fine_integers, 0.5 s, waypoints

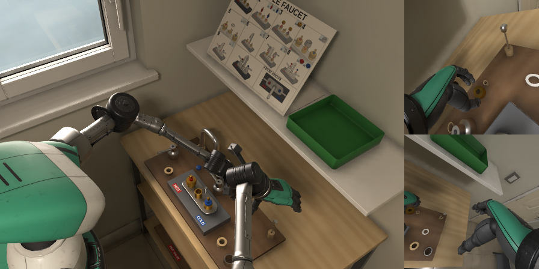R 570 27 327, 0 0 -100, 100 0 0, 96, tips 15 -12 123, 21 106 124, 4 106 125, -13 107 122, -28 104 102. L 599 246 61, 0 0 -100, -99 11 0, 42, tips 15 -18 124, 23 -75 125, 6 -76 126, -10 -40 66, -21 -40 59. Base. Camera 195 -479 1237, 22 65 -73, 95 -31 2
56979,2734,32730,-22177,-22209,-12,9600,1494,-1202,12307,2111,10564,12424,394,10632,12533,-1255,10668,12163,-2815,10435,10223,59925,24578,6098,20986,-23356,31,4235,1546,-1811,12446,2348,-7511,12528,582,-7582,12560,-971,-4008,6576,-2104,-3963,5914,0,0,0

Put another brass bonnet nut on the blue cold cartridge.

56977,2715,32725,-22177,-22205,-13,9600,1492,-1200,12307,2112,10562,12425,393,10631,12533,-1256,10666,12164,-2816,10434,10224,59887,24513,2692,21115,-23312,144,4822,1546,-1511,12446,2348,-7811,12529,582,-7882,12560,-977,-4020,6539,-2168,-3966,5866,-1,1,-2
